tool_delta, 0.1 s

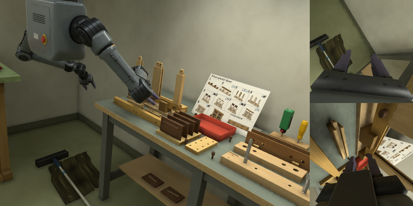R 66 545 1538, 78 62 13, 35 -60 72, 36. L -424 643 1954, 24 79 57, 96 -30 0, 58. Base. Camera 1452, 4 34 94, 99 -12 0

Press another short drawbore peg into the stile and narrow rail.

R484490505505501482501 L500500500 B500500500
